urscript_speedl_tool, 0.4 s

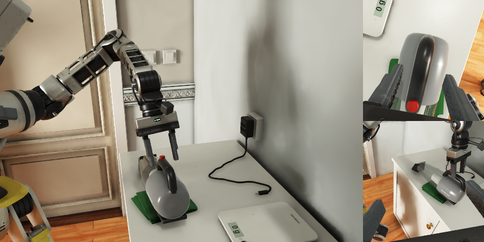R -360 198 549, 41 38 83, 88 -38 -27, 110. L -55 389 773, 19 94 -29, -94 9 -32, 55. Camera 577, -1 34 94, 100 2 0

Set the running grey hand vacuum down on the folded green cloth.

speedl(in_tool([0.000, 0.000, 0.000, 0.00, 0.00, 0.00]), a=5) # right
rq_move(0) # right
speedl(in_tool([-0.042, 0.043, -0.148, 0.00, 0.00, 0.00]), a=5) # left
rq_move(128) # left
